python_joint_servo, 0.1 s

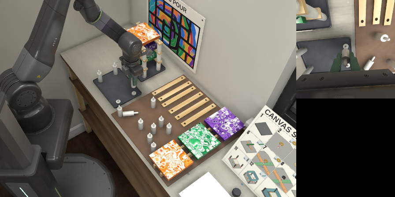R joints 50 48 97 0 35 4, 299 -391 898, 0 0 -100, -81 -58 0, 20. Torso joints 538. Base. Camera -627 -461 1919, 63 0 -78, 0 -100 0
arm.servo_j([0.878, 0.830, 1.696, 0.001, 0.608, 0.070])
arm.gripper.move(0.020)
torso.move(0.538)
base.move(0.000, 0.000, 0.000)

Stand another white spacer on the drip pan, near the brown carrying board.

arm.servo_j([0.881, 0.890, 1.694, 0.001, 0.552, 0.067])
arm.gripper.move(0.000)
